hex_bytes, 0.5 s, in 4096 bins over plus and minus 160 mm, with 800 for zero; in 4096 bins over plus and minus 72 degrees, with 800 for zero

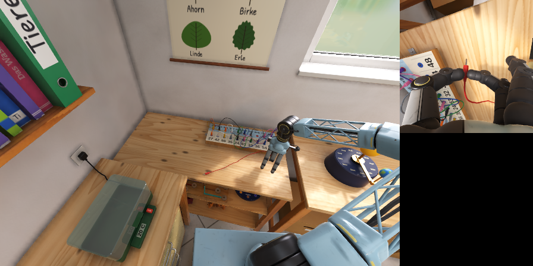R 450 827 600, 3 100 5, -52 6 -85, 4, tips 0 -16 159, 30 95 176, 0 11 160, -30 97 176. Base. Camera 931, 0 72 70, 100 0 0

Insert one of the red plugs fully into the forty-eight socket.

76D3CF8518394FC90EFFF800800800800800800800800800800800800800800800
